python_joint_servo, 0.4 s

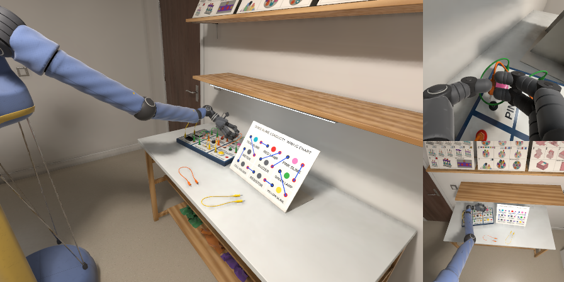R joints 40 37 -26 36 41 -70 149, 797 -985 92, -14 -83 -54, -98 17 -1, 2, tips 0 -14 158, 15 10 160, -15 10 159. Torso joints 891. Base. Camera -565 -1161 691, 88 23 -42, 26 -97 1
arm.servo_j([0.691, 0.645, -0.461, 0.634, 0.717, -1.230, 2.595])
arm.gripper.move(0.002)
arm.move_thumb(0.000, -0.014, 0.158)
arm.move_index(0.015, 0.010, 0.160)
arm.move_middle(-0.015, 0.010, 0.159)
torso.move(0.891)
base.move(0.000, 0.000, 0.000)

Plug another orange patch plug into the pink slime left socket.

arm.servo_j([0.683, 0.648, -0.460, 0.648, 0.723, -1.237, 2.590])
arm.gripper.move(0.000)
arm.move_thumb(0.000, -0.010, 0.156)
arm.move_index(0.015, 0.007, 0.158)
arm.move_middle(-0.015, 0.007, 0.157)
